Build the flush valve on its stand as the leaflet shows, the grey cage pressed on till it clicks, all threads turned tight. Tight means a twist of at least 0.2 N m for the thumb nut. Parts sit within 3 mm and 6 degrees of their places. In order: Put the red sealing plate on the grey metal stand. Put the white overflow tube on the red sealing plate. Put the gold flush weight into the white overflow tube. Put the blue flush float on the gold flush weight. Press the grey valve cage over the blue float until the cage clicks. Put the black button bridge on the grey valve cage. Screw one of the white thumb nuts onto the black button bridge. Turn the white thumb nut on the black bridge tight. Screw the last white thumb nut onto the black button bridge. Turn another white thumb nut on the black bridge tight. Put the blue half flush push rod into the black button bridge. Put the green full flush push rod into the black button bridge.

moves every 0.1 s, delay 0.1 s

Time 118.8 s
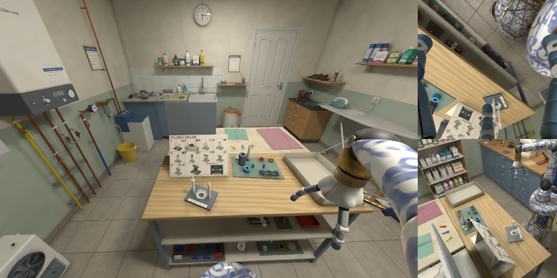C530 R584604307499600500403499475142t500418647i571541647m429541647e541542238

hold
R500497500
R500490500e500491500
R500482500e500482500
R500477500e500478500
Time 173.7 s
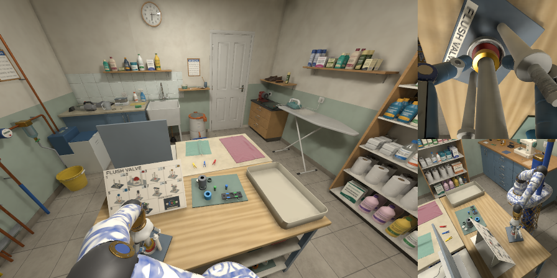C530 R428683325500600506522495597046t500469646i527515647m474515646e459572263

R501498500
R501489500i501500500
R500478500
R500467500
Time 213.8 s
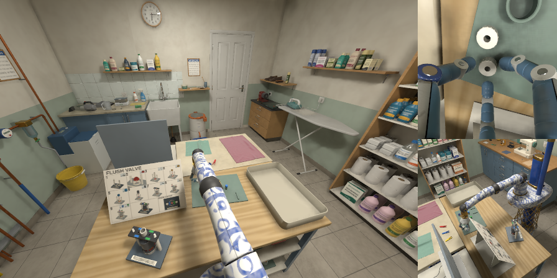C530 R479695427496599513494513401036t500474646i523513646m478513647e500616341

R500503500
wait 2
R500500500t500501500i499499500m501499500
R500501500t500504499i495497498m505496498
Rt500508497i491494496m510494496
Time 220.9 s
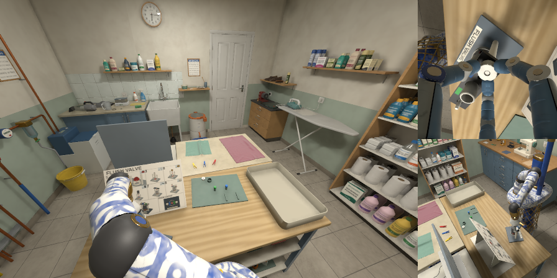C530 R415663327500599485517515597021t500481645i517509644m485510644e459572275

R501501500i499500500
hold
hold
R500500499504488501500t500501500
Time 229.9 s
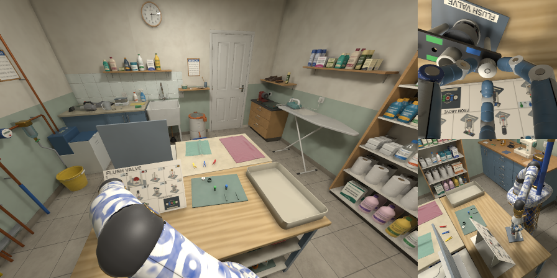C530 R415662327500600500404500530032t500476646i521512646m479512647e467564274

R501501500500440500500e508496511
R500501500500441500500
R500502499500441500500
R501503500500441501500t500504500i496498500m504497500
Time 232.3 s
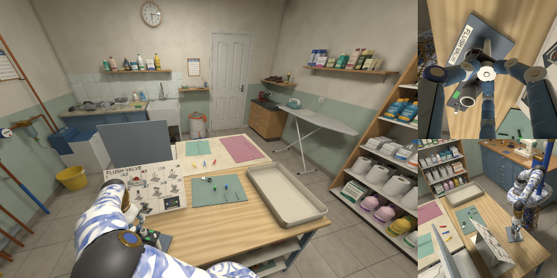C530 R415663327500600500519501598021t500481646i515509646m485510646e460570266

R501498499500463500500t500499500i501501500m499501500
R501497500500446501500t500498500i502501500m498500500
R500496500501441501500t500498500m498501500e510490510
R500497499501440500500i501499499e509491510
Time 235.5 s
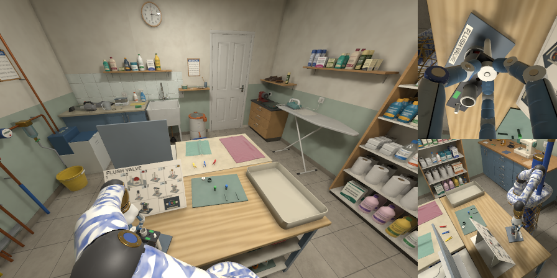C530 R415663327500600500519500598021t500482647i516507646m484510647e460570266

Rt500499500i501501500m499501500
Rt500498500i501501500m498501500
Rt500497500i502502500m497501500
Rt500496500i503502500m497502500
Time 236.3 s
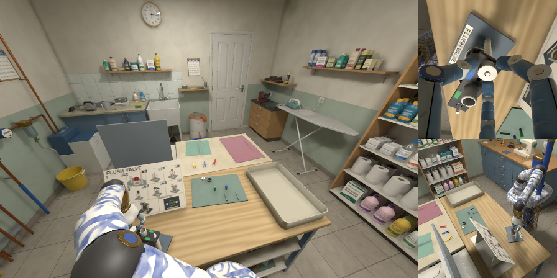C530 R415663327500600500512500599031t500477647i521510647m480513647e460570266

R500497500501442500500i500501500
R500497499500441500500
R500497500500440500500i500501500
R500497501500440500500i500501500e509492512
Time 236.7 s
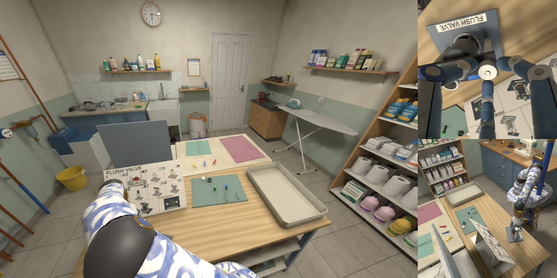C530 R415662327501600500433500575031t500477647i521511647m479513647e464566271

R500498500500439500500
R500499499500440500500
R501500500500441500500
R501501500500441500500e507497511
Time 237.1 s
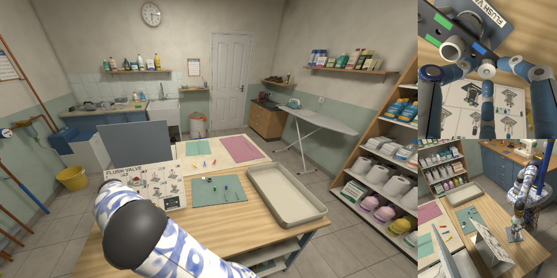C530 R415662327500600500400500494032t500477647i521511647m479513647e468563276

R500502500500440500500
R500503499500440500500t500504500i496498500m504497500
R500502500500440500500t500505500i495497500m505496500
R500502500500446500500t500505500i495497500m506496500
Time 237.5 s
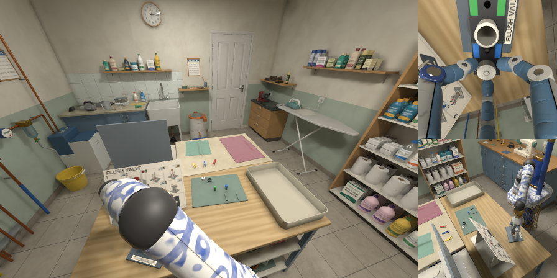C530 R415663326500600500443500418028t500479647i519511647m481511647e471561281

R500501500500467500500t500500499i495497499m506497499e503499505
R500500499500495500500t500502499i498499499m503499499
R500500500500526500500t500509496i490493494m511494494
R500500500500549500500t500517493i482489489m519490489
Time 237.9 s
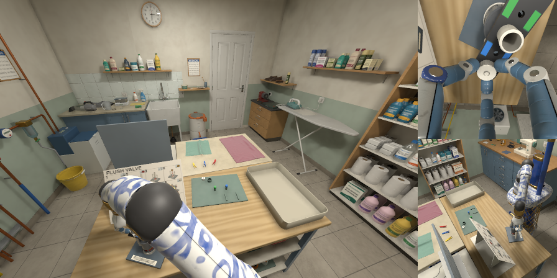C530 R415664326500600500472500404022t500480647i516509647m484509647e473561284

R501500500500559500500t500520490i477487485m523487484e491503486
R501500500500561500500m522486485
R501500499500560500500
R501500499500561500500t500518491i478486486
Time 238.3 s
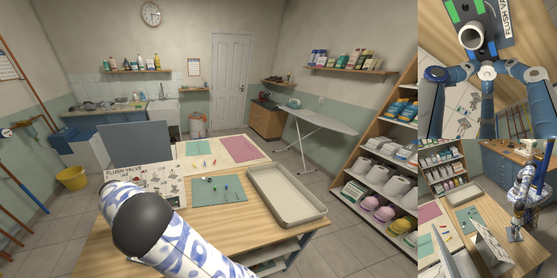C530 R415664327501600500409501459019t500482646i515509646m485509646e470562279

R500500499500561500500e490506486
R500500500499560500500
R500500500500560500500e490508486
R501500499500560500500
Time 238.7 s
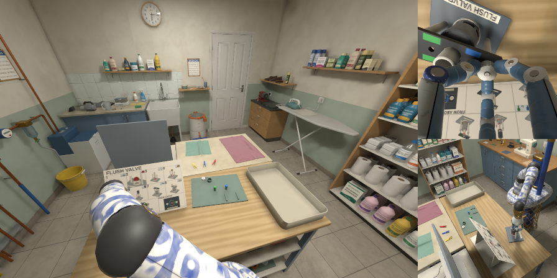C530 R415664327500600500411500546019t500482646i515509646m486508646e466565274

R500500499500560500500
R500500500500559500500e490510486
R500500500500560500500
R500500500500554500500t500513494i484489491m516490491
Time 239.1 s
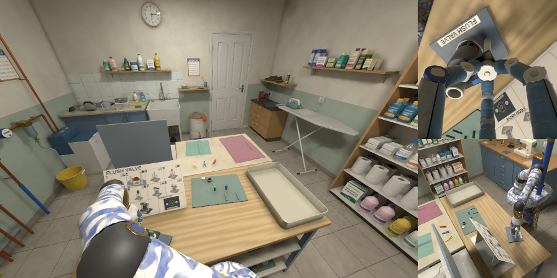C530 R415664327500600500479500598019t500482646i515509646m486509646e462568269

R500500500500533500500t500504499i495497498m505497498
R500500500500506500500t500499500i500501500m499500500
R500499499500474500500t500499500i501501500m499500500e503496503
R500498500500451500500t500498499i501500499m499501499
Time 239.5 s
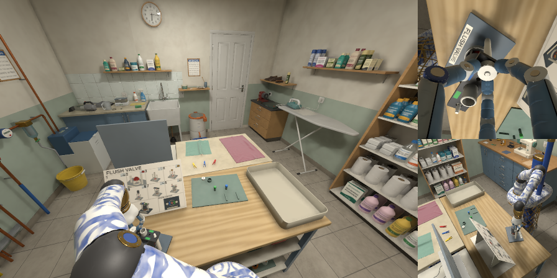C530 R415663327500600500511500599023t500480647i516511647m484509647e460570266

R500497500500442500500t500498499i502500499m499501499
R500496500500440501500t500497499i503501499m499502499
R500497500500439501500t500498500i502501500e510491510
R500497500500440500500m499501500
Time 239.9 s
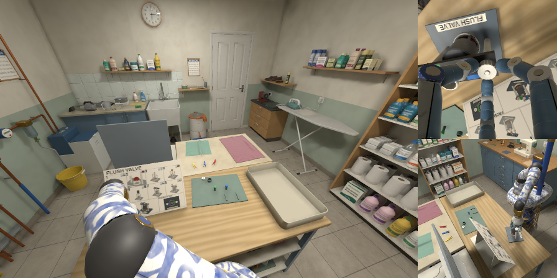C530 R415663327500600500432500573027t500478646i519511646m482510646e464566271

R500498500501441500500m498501501
R500499500500440500500i501500501
R501500499500441500500
R500502500500441500500t500499501e507496511
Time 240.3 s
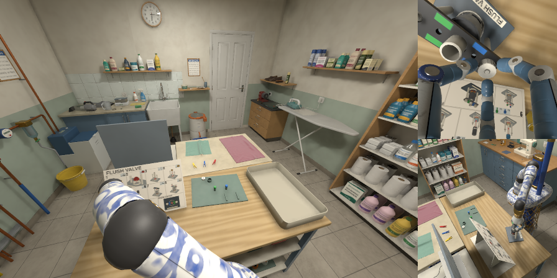C530 R415662327500600500400500493030t500477646i520512646m480511647e468563276

R500502500500440500500m499500500
R500502500500441500500t500502501i497498500m504498500
R501502500501441500500t500505500i495497500m505497500
R501502500501446500500t500506500m505497500e506498509
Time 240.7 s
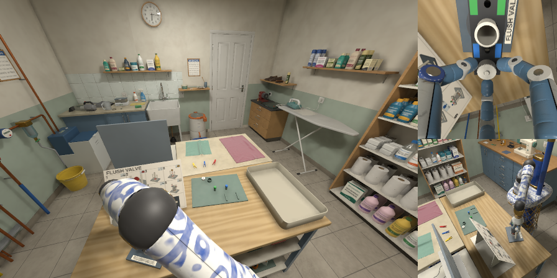C530 R415663327500600500442500418028t500478647i519511647m481511647e471562282

R500501499500467500500t500506500i495497500
R500501499500494500500t500501500i497498500m501500499
R500501500500525500500t500508496i491494495m511494494
R500501500499547500500t500515492i483490489m520489489
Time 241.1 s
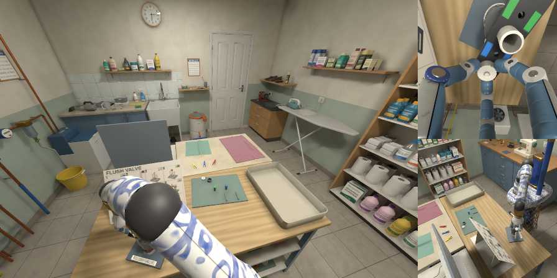C530 R415664326500600501471501404022t500480648i516509648m483510647e473561284

R500500500499556500500t500520489i477488484m525485484
R500500500500558500500t500519490i477489485m523485485e491504485
R500500500500558500500i478489486
R500499500500557500500t500518491m522484485
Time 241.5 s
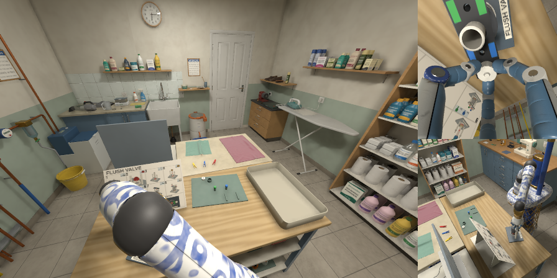C530 R415664327500600500410500456019t500482646i515507646m485510646e470562280

R500499500500554500500
R500499500500551500500e491506487
R500500500500548500500
R500500500500547500500i477491486m521482485
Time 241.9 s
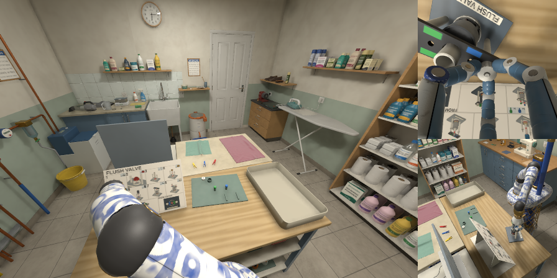C530 R415664327500600500406500533019t500482646i515507646m486511646e466564274

R501499500500546500500t500512494i482496491m513485491
R500500500500546500500t500513493i480496490m513483490
R500500500500546500500t500515493i477496489m515481489e491508489
R500500500500547500500t500517492i474496487m516479487
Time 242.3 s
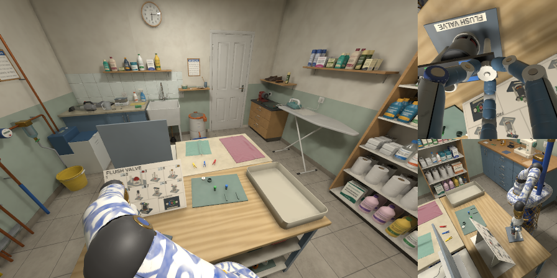C530 R415664327500600500448500585020t500482646i517504646m487512646e463567271

R500500500500546500500t500518491i472499486m516477486
R501500501500542500500i473502487m516474485
R501500501500526500500i473506487m514471485
R501500501500510500500t501517491i473507488m512469485
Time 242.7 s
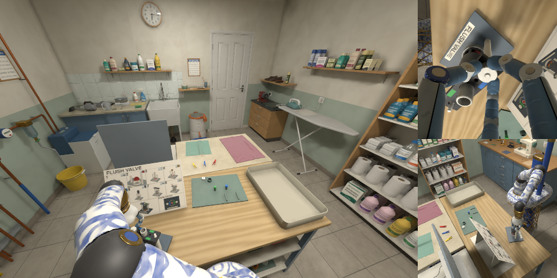C530 R415664327501600500507500600019t500483646i516499645m491516646e460570267

Rt501517491i473508488m511468485
Rt501518491i474508489
Rt501513493i482502492m511478489
R503500500t500504498i495501498m503494498
Rt500499500i501499500m500501500
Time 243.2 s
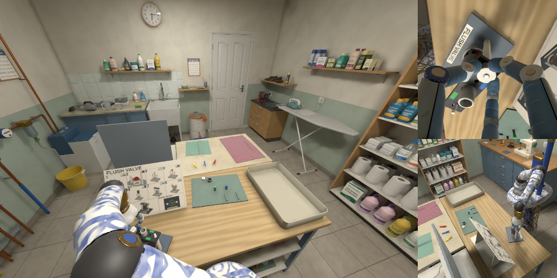C530 R415664327500600500511500599018t500482646i515502645m490516646e460570266

Rt500499500i501500500m498500500
Rt500499500i500501500m497500500
Rt500498500i500502500m497500500
Rt500495500i504506500m493501500
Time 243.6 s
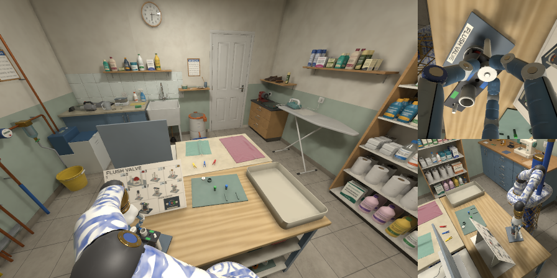C530 R415664327500600500511500599024t500480646i519501645m489518646e460570266

Rt500495500i505508501m492498501
Rt500497500i504511501m493496501
Ri501507501m495498501
R500496500t500499500i500504500m494498500
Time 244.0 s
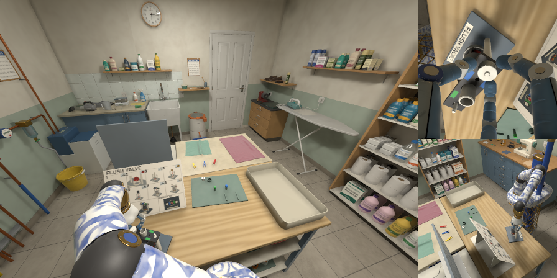C530 R415664327501600500511500599033t500475646i523511646m482515646e460570266

R501484500i500501500m493498500e503496497
R505472503500502500500m496498500e507491497
R517471513501508500500m499500500e511487500
R531479523501514500500m501500500e512487505
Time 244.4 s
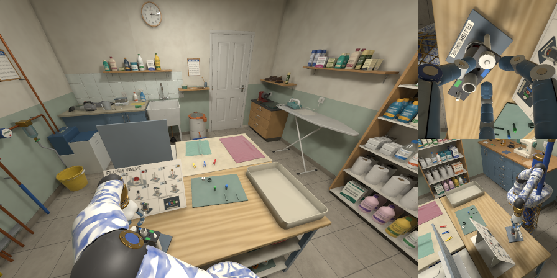C530 R417656328500600501514499599036t500474647i522513646m476512646e462568265

R539492529501517501500e510490508
R543502532502519501500
R544505533502519500500
R544505533502519500500
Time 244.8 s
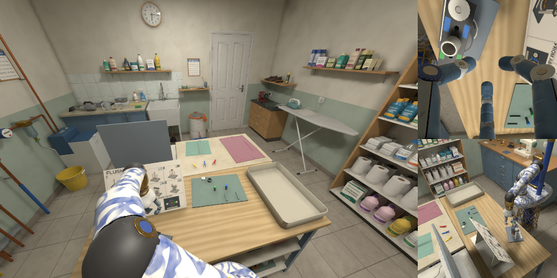C530 R433653341499600503539498592036t500474647i522513646m477513646e466563268

R544506532502519501500
R544506532502519501500e502501517
R545505533502519501500e501504519
R544506533502519501500e502505522
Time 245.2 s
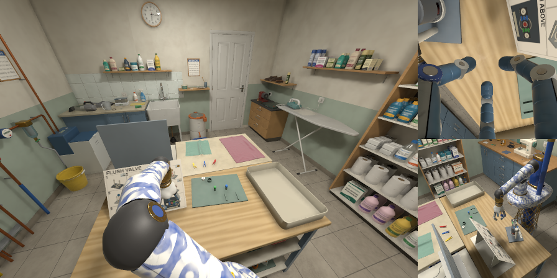C530 R453656355499600506563496577036t500474647i522513646m477513646e468563276

R543507534502519502500e503506525
R541507535502518502500
R538508538502518502500
R535510541502519502500
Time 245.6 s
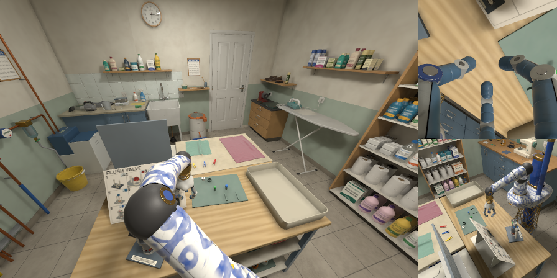C530 R471658370498600508582497557036t500474647i522513646m477513646e470565287

R531512543502519502500
R526514545502519502500
R520516548502519502500
R515517549502518503500
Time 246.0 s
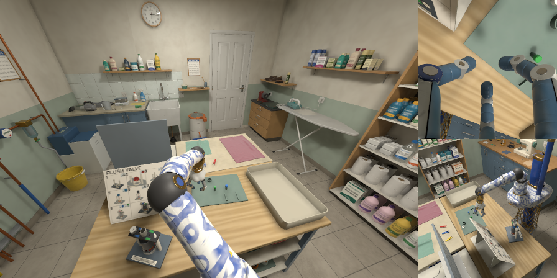C530 R484664389498599511595499531036t500474646i522513646m477513646e472574304

R510519550503518503500e510536539
R505519551503519503500e513539537
R502520551503519504500e519541538
R501521551503519504500
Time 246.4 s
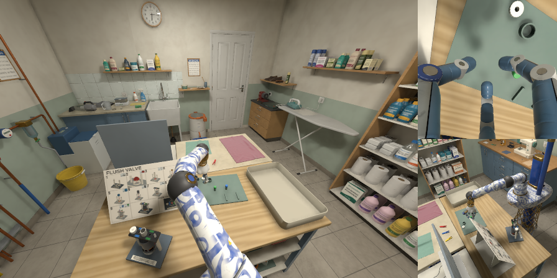C530 R488672410498599513600502504036t500474647i522513646m477513646e477589321

R501524549503519504500
R500527543503517504500
R499530528502511503500
R498529515502506503500
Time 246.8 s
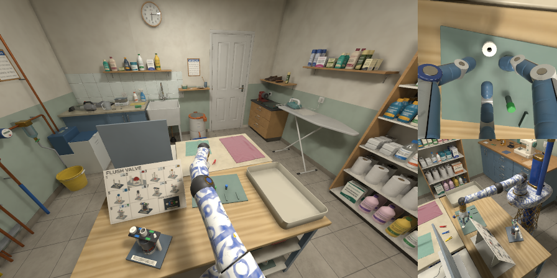C530 R489683429497599516597506478036t500474647i522513646m477513646e492610337

R498518506502503502500
hold
hold
hold
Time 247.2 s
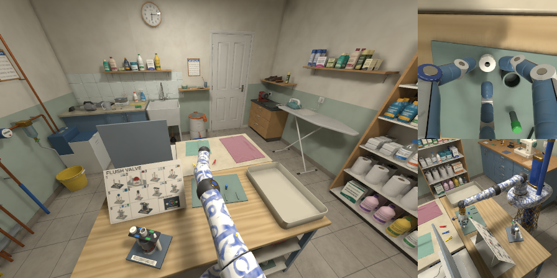C530 R489690432496598517596508474036t500474647i522513646m477513646e497618340

hold
hold
R499499501
hold
hold
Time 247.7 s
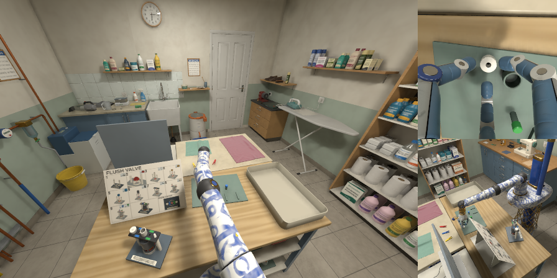C530 R488690432496598518596508474036t500474647i522513646m477513646e497618340

hold
R500505501
R501510501
R502513501
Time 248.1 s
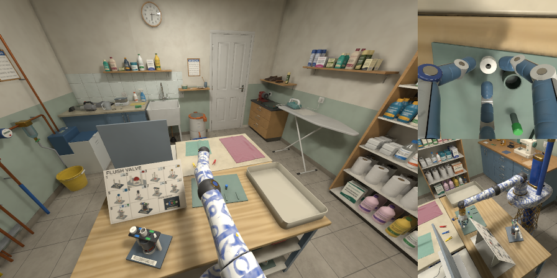C530 R488691432496598518596508474036t500474647i522513646m477513646e498619341

R501511501
R500507500
R500502500
hold
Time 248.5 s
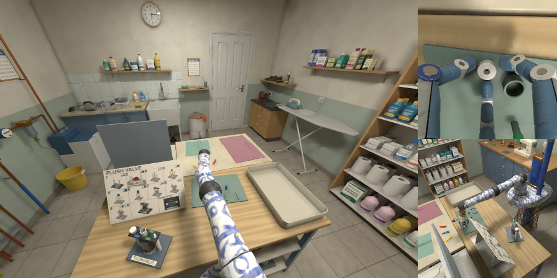C530 R489695432496598518596508474036t500474647i522513646m477513646e500622341

hold
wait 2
R500501500i499500500
R500502500t500504499i495498499m505498499
Rt500502500i498499500m502500500
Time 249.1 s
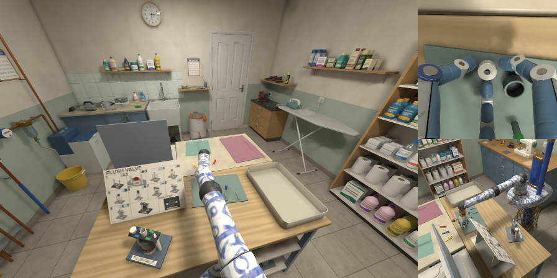C530 R489696432496598518596508474035t500474646i522513646m477512646e500622341

Rt500504500i496498500m503499500
Rt500504501i497498501m503499501
Rt500504500i496498500
Rt500505500i496498500m503498500
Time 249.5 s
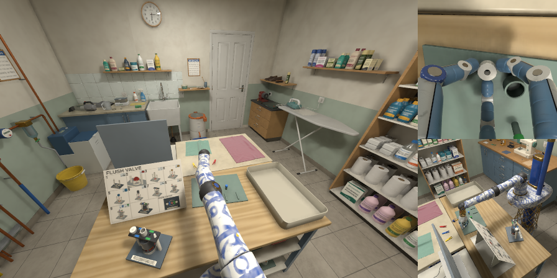C530 R489696432496598518596508474026t500479647i518510647m481511646e500622341

Rt500505500i495497500m504498500
Rt500501499i498498499m502499499
Rt500505497i493495496m507496497
Rt500509495i488493493m512493494
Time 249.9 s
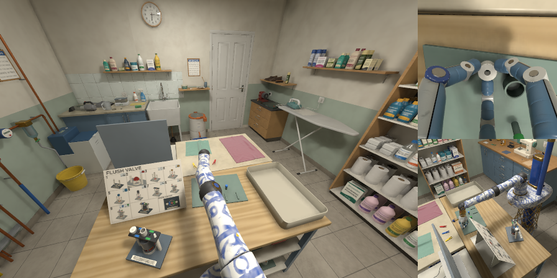C530 R489696432496598518596508474023t500481647i516509647m483510647e500622341

Rt500511495i486493492m513492493
Ri487493493
hold
hold
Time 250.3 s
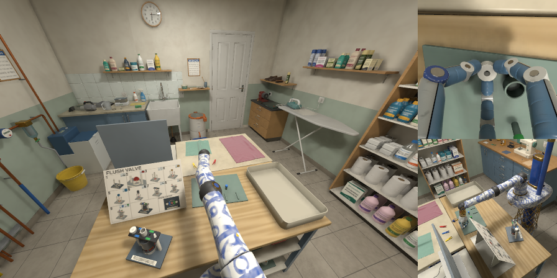C530 R489696432496598518596508474020t500482646i515509646m483509646e500622341

R500486498
R499472494500498500500
R497465482499491499500
R495467469498485498500e462456476
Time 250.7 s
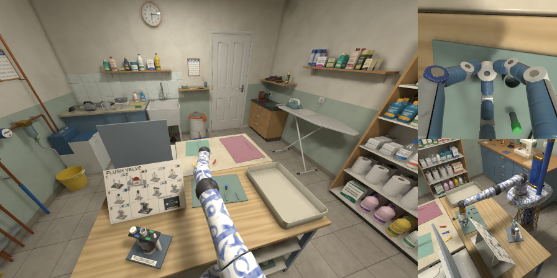C530 R488688431495598518597509477020t500482646i515509646m483509646e496616340

R494472458498482497500e460455469
R493476453498480497500e466456466
R493478451497480497500e474459465
R493479451497481498500e480461465
